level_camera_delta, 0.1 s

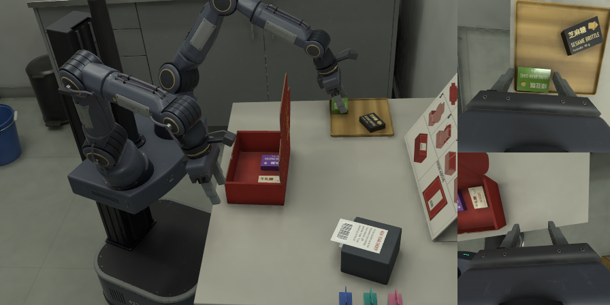R -120 904 1027, 25 97 -5, -19 0 -98, 60. L 263 1034 1558, 35 93 -5, -14 0 -99, 83. Base. Camera 1885, -6 61 79, 99 10 0

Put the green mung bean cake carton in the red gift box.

R500500500 L500504500 B500500500
